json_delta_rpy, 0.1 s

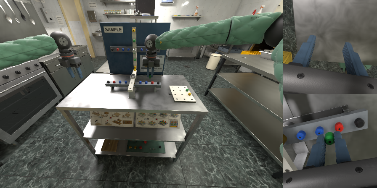R 772 -55 126, -1 0 -100, -3 -100 0, 17. L 724 442 141, 0 0 -100, -14 -99 0, 50. Camera 150 4 430, 80 0 -61, 1 -100 0

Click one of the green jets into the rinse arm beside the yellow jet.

{"right": {"position": {"x": 10.7, "y": 19.1, "z": 4.3}, "grip": 0.00}}
